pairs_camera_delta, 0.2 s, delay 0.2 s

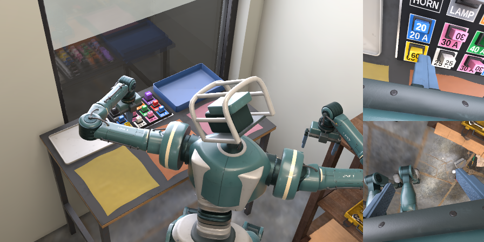R 564 112 1824, -4 71 70, 95 24 -20, 110. L -238 -10 2031, -3 71 70, 81 -40 44, 0. Base. Camera 1493, 3 -71 -70

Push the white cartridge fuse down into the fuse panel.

R: position x=+0 y=+0 z=+0 | L: position x=+32 y=-16 z=+20 rotation rx=-0.8 ry=+0.0 rz=+0.0 | base forward=+0 left=+0 turn_left=+0.0
